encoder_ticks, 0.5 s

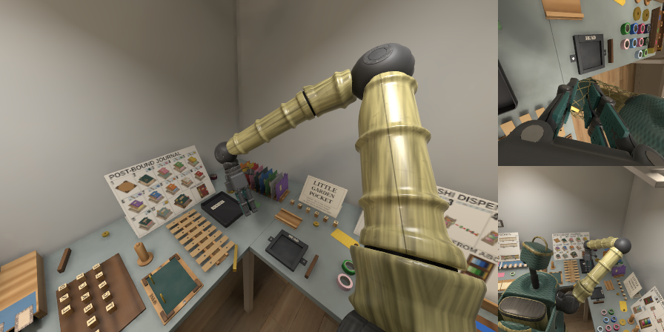R joints 142 36 28 115 -43 -83 -44, 547 -275 169, -51 -14 -85, -86 14 49, 22. Torso joints 560. Base. Head -29 30. Camera 130 -44 633, 76 -42 -50, -49 -87 0
3660,2457,2363,3361,1564,1100,1552,22,560,0,0,2048,1718,2388

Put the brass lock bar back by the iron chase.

3639,2543,2505,3551,1361,1273,1264,22,560,0,0,2048,1718,2388
